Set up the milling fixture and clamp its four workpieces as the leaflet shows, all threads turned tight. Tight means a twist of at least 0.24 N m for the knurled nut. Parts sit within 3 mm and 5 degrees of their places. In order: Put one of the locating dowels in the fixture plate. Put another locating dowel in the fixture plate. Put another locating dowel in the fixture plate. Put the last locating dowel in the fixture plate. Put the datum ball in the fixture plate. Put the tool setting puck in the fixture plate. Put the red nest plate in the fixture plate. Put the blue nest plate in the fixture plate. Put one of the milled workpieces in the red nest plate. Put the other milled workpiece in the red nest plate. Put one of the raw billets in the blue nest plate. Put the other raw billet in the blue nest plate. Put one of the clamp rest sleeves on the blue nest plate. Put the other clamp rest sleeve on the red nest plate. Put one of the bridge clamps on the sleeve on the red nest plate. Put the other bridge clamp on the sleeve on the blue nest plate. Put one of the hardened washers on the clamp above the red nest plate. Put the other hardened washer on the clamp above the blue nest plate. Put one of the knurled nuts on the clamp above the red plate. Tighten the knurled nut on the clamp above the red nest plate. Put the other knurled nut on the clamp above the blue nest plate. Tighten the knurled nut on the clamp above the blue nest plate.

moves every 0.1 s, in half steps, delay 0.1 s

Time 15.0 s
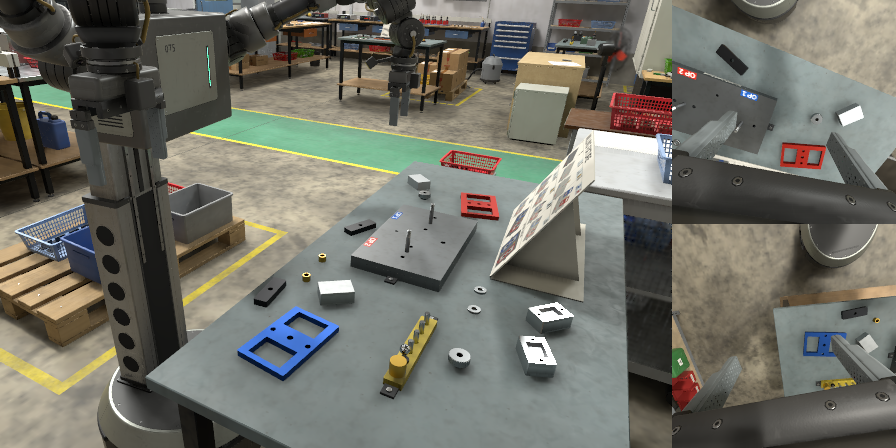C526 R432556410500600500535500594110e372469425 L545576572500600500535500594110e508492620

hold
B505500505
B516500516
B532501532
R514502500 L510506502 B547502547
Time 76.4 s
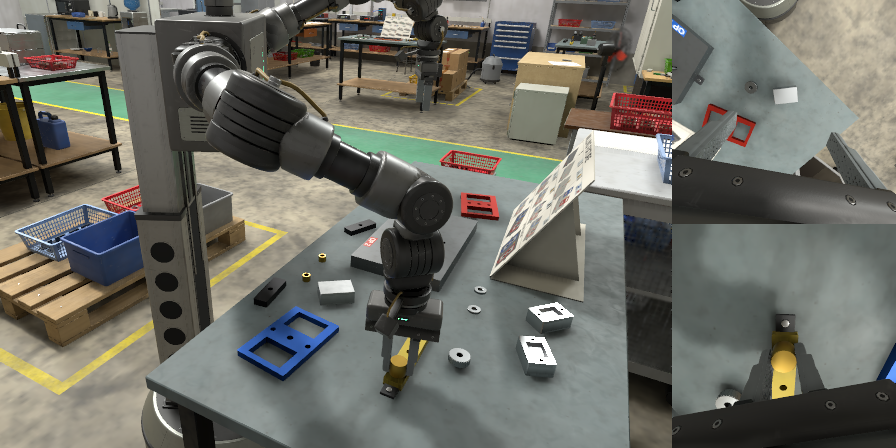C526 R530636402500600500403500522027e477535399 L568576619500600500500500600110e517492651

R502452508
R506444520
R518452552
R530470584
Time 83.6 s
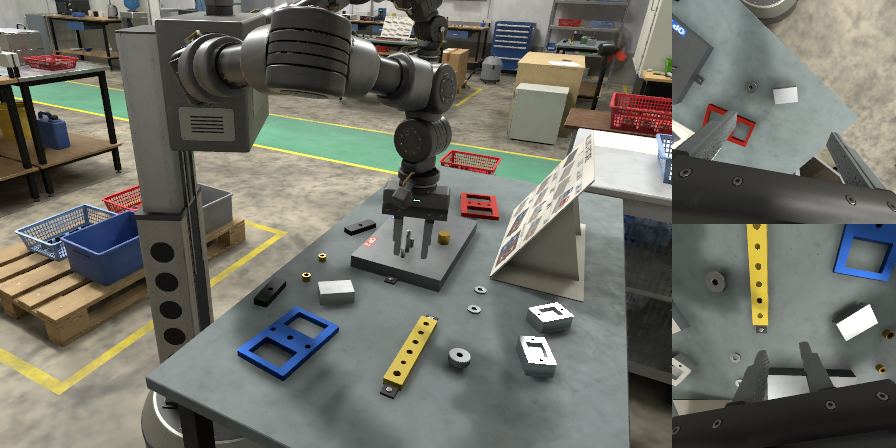C526 R538606444500600500403500522038e493517409 L568576619500600500500500600110e517492651

B500500485
B500500469
R498502496 L500500496 B500500453
R496502494 L500498492 B500500440
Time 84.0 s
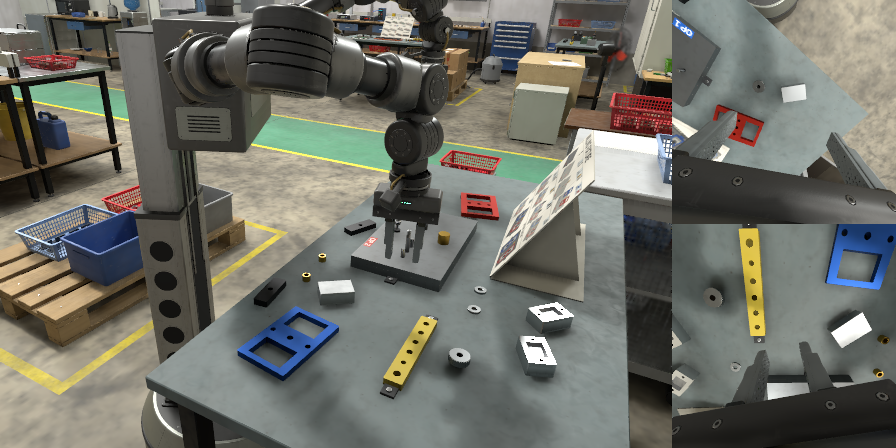C526 R529606436500600500405500530038e482517404 L573576608500600500507500600110e524492644

R496502494 B500500432
B500500427
R498498500 L500500500 B500500426
B500500430
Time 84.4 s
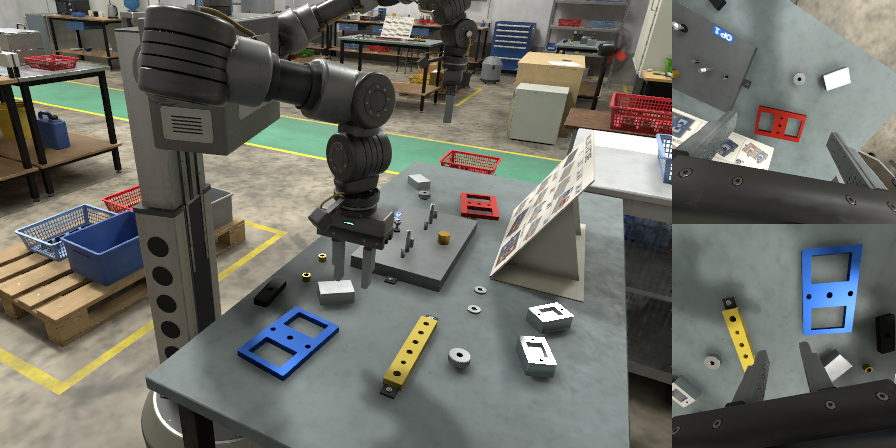C526 R503606416500600500413500548038e450517395 L582576576500600500527500596110e541492621

B500500438
L498500502 B500500449
R502500502 B500500464
R504498504 L500500506 B500500481
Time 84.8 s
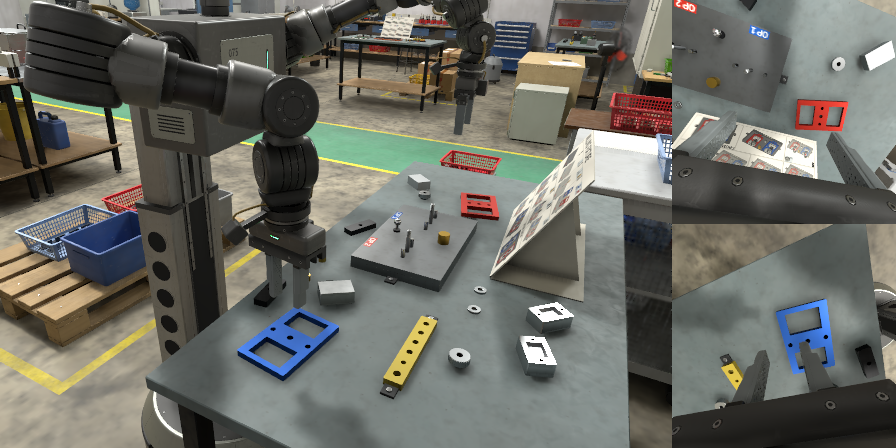C526 R482606405500600500421500561038e426517392 L583576551500600500541500591110e550492602

hold
R504498504 L504500508
hold
hold
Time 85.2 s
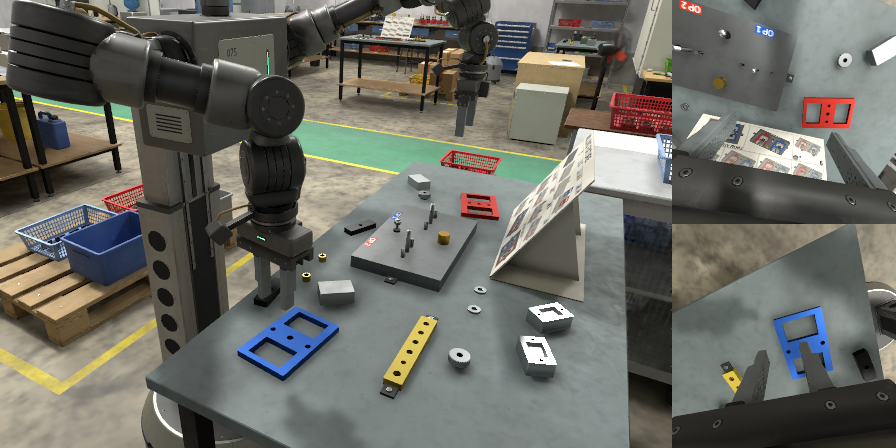C526 R481606405500600500421500562038e425517392 L584576551500600500542500591110e550492601

hold
hold
hold
hold
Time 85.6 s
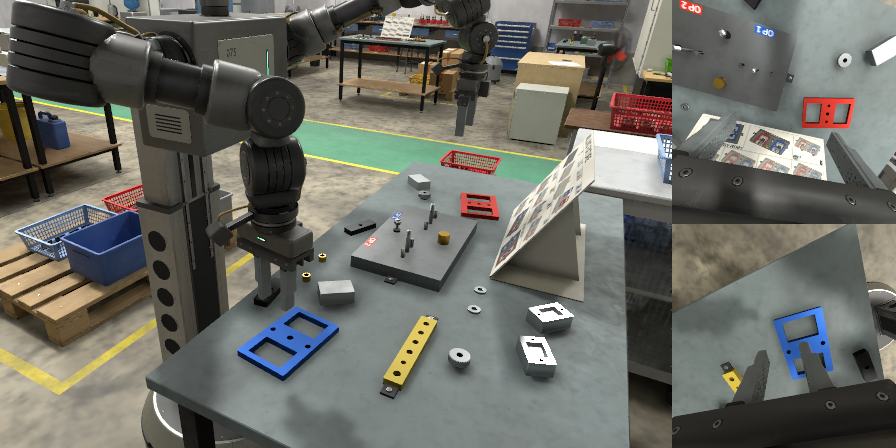C526 R481606405500600500421500562038e425517393 L584575550500600500542500591110e550492601

L506510508500498500460
L512524514500498500460
L524546526500494500460
L534564538500492500460
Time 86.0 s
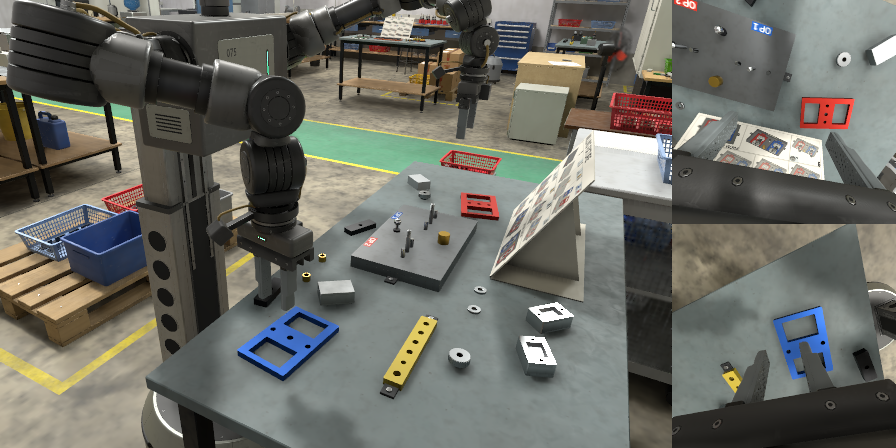C526 R481606405500600500421500562038e426517392 L586580553500600500541500591093e552495603

L544582548500490500471
L548590552500490500500
L548592554500490500500
L548590554500490500500
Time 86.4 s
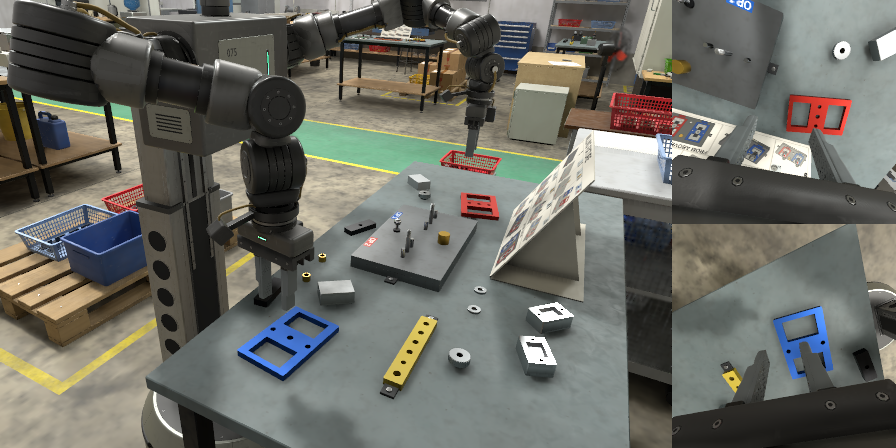C526 R481606405500600500421500562038e425517392 L595597563499600500534500594064e556507607

L548590554500488498500e518578520
L548590552500488498500e516584516
L548590552500490498500
L546588550500490498500e510578502
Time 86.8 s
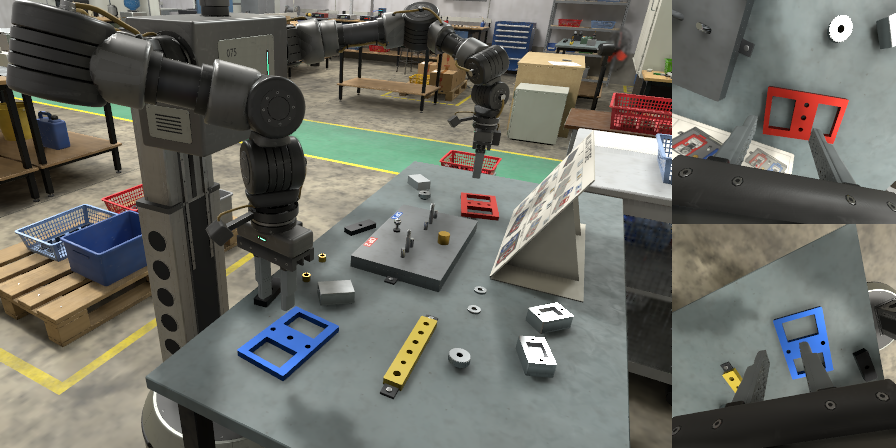C526 R481606405500600500421500562038e425517392 L605616574499600500527500596064e560523609

L536578540500492498500
L526566530500494500500
L516546516
L508528508500498498500
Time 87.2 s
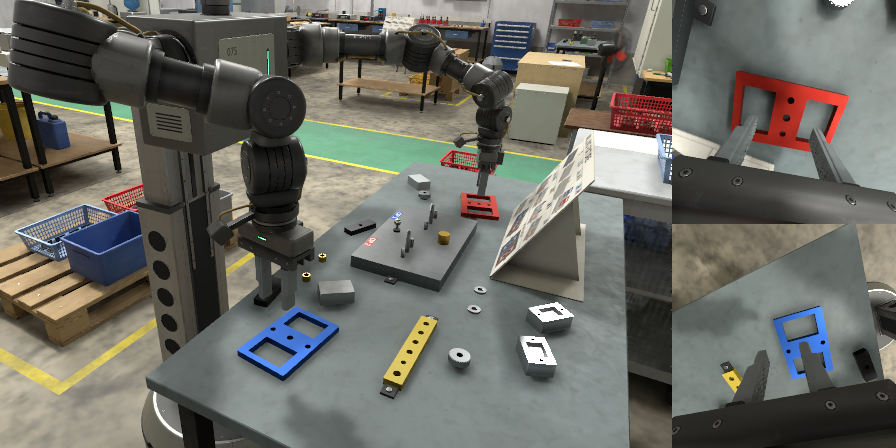C526 R481606405500600500421500562038e426517392 L611630581499600500522500597064e560535606

L502512502
hold
hold
hold
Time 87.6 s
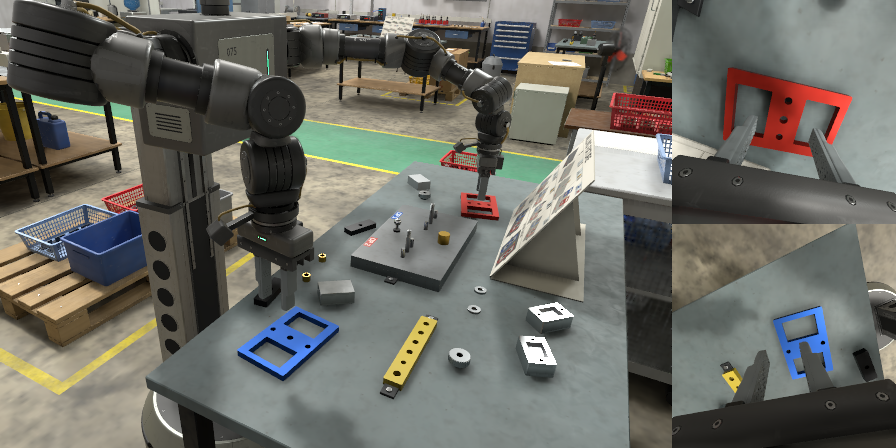C526 R481606405500600500421500562038e426517392 L611631581500600500522500598064e560536607

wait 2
L500512500
L500524500
L500536500
L502540500
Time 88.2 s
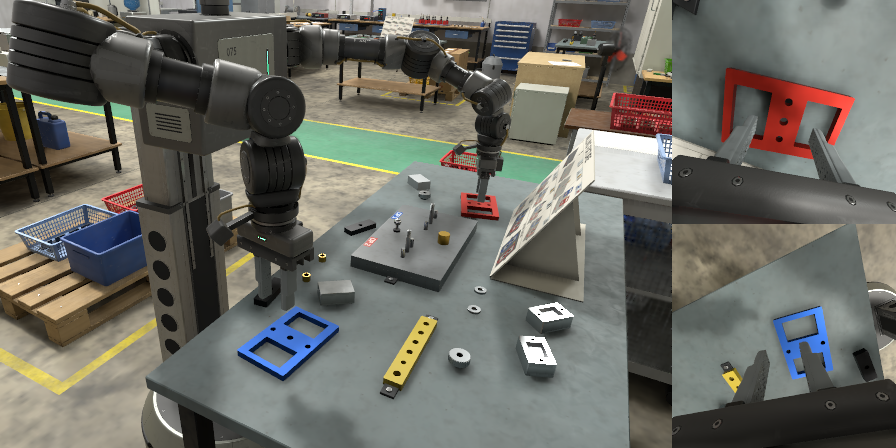C526 R481606405500600500421500562038e426517392 L611634581500600500522500598064e560539605

L500534500
L500522500
L500510500
hold
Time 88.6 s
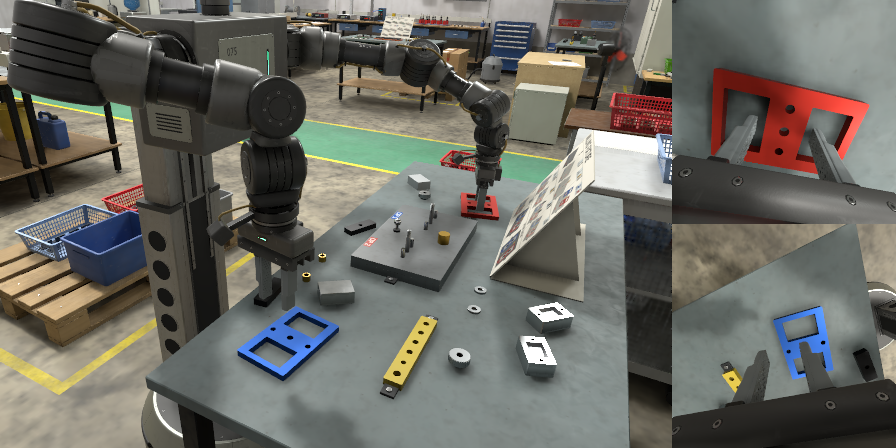C526 R481606405500600500421500562038e426517392 L611640581500600500522500598064e560543604

hold
L500500500500500500460
L500500502500500500460
L498500502500500500460
L498500500500500500460
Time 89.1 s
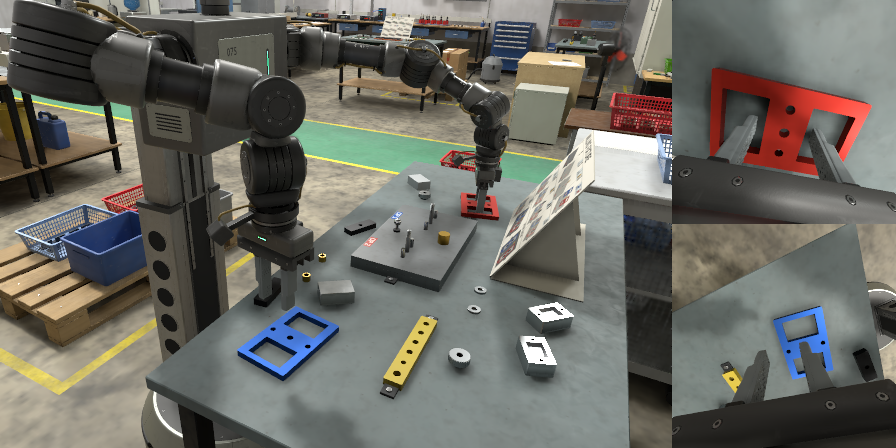C526 R481606405500600500421500562038e426517392 L611641581500600500522500598053e560543604

L500498500500500500460
L500498500500500500490
L500498500500500500490
L500498500500500500490
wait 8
L500484500
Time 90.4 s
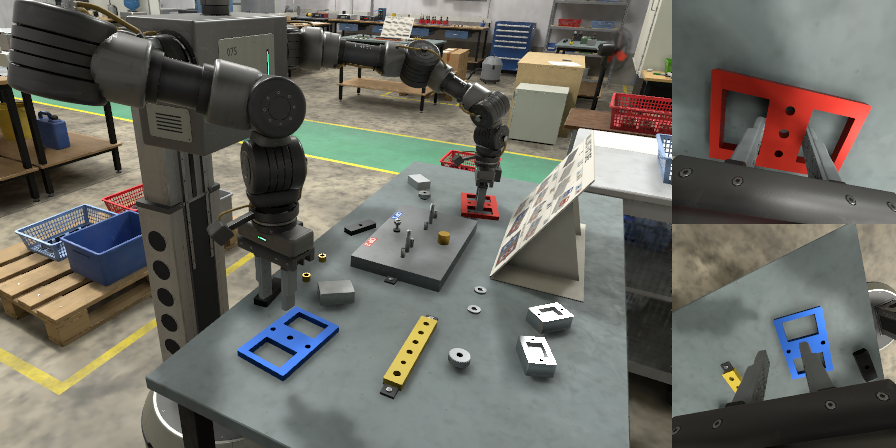C526 R481606405500600500421500562038e426517392 L611641581500600500522500598044e560543604

L500466500
L500438500
L498416498
L492402490500504500500
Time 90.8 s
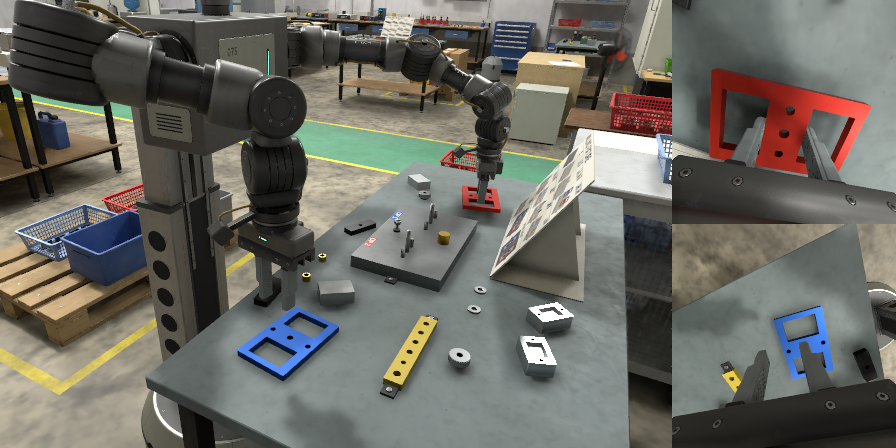C526 R482606405500600500421500562038e426517392 L612630581500600500522500598044e560536607

L484406482500512502500e498430516
L470430462500524502500e496440506
L456460446500534502500e496456498
L450482436500540500500
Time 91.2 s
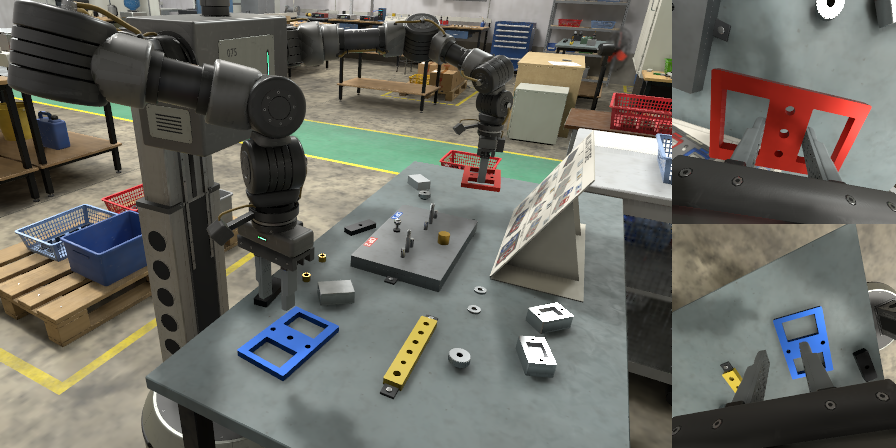C526 R481606405500600500421500562038e425517393 L606616574500600500536500593044e560525609

L448492434500540500500
L448494434500540500500
L448496436500540500500
L450494436500542500500
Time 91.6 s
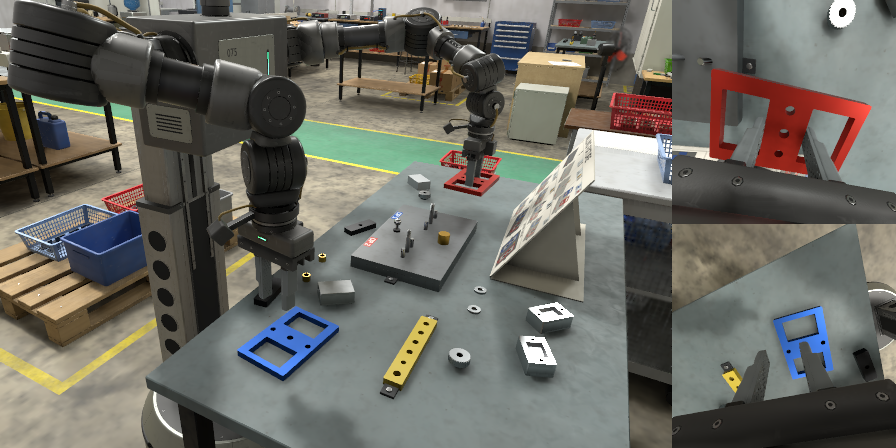C526 R481606405500600500421500562038e426517393 L596615561500600500561500579044e560522605

L448496434500540502500
L448494434500540502500e496484460
L448496434500540500500
L448494434498542500500
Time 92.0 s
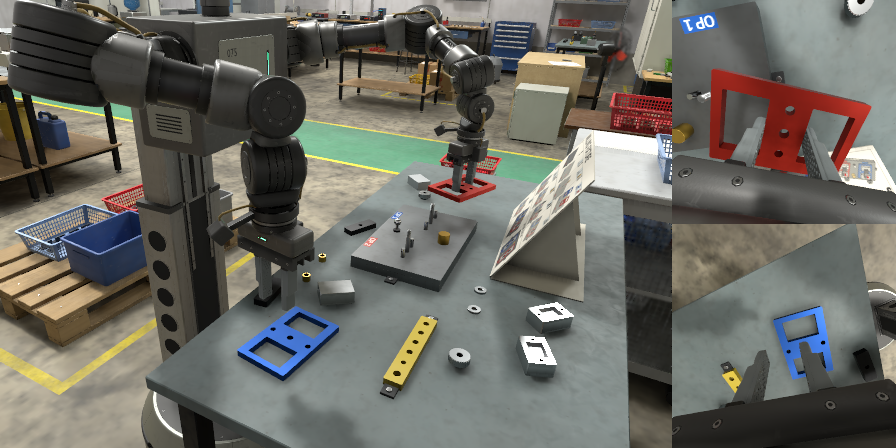C526 R481606405500600500421500562038e425517393 L586615547500600500581500558044e559520597

L448494436498540500500
L448494436500540500500
L450496436500540500500
L450496436500540502500e488488442
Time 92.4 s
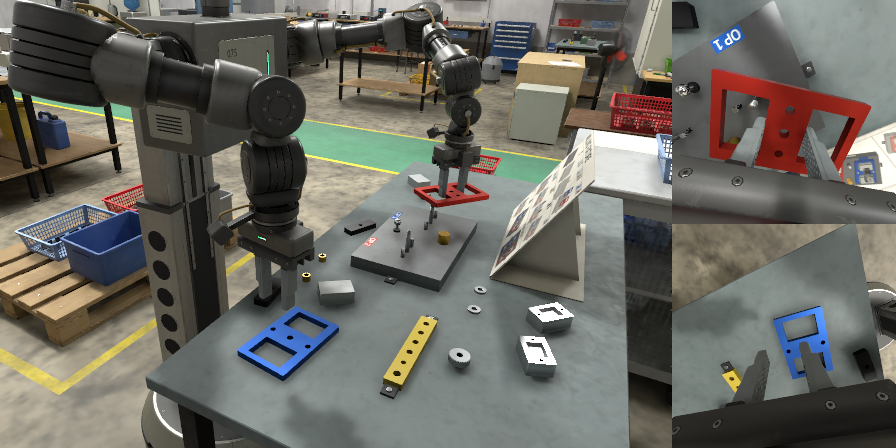C526 R481606405500600500421500562038e425517393 L575614534500600500594500533044e558518587

L448496436500540502500
L448494434500540500500
L448494436500540498500
L448494436498542500500
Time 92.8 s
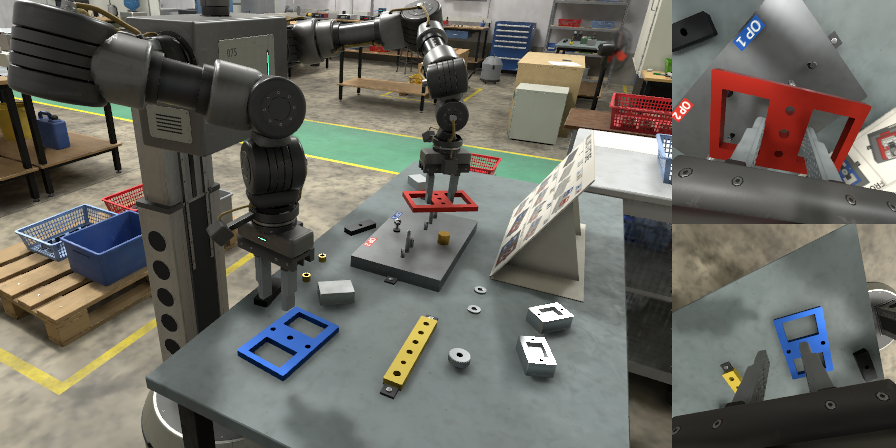C526 R481606405500600500421500562038e426517393 L565614521500600500600500505044e555517575

L448494436498542500500
L448494434500540500500e472488436
L450494434500540500500
L454496440500538500500
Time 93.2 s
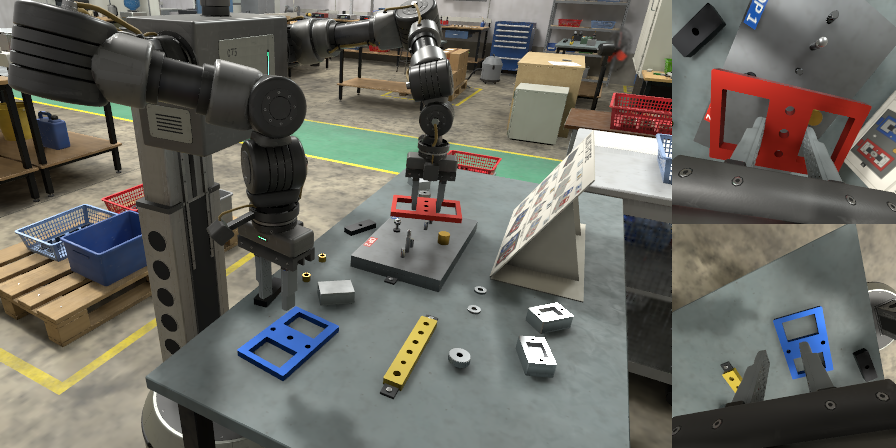C526 R481606405500600500421500562038e426517392 L555613508500600500597500476044e550515563

L456498446500534500500
L464504456500528500500
L472508466498522500500
L482514478498514500500
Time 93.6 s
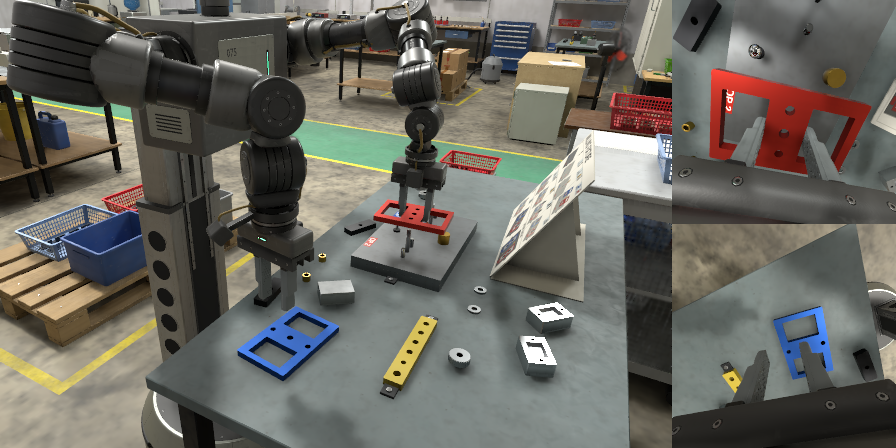C526 R481606405500600500421500562038e426517393 L547614498500600500590500456044e545516553

L492514490500506500500
L498510498500502500500
hold
hold
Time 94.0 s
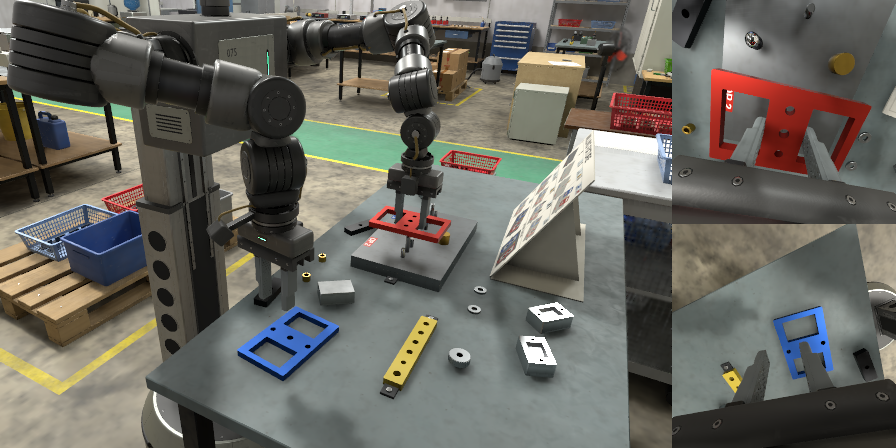C526 R481606405500600500421500562038e426517393 L546617497500600500589500454044e544518552

hold
L498500500
L498504500
L498508500
L500512500
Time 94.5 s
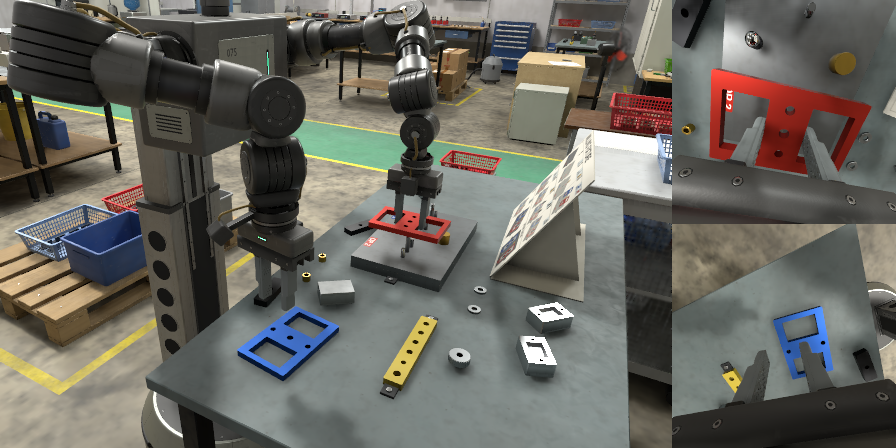C526 R481606405500600500421500562038e426517392 L546617497500600500589500454044e544519552

L500512500
L500510502
L500506500
hold
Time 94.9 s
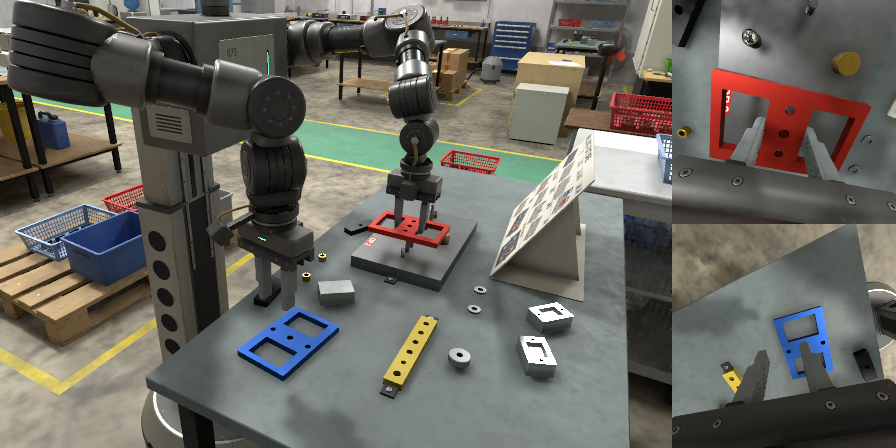C526 R481606405500600500421500562038e426517392 L546620497500600500589500454044e544521551

L498498500
hold
hold
L500508502
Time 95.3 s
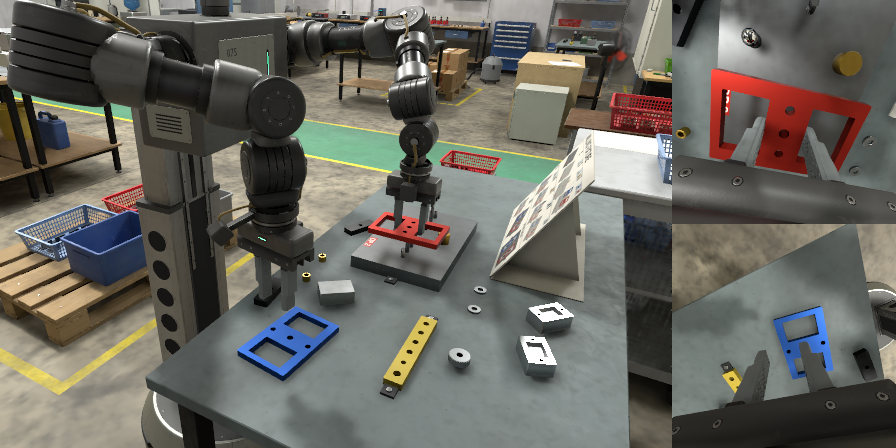C526 R481606405500600500421500562038e426517392 L546620497500600500589500454044e544521551

L500520502
L500530500e496516490
L500530500
L500526502
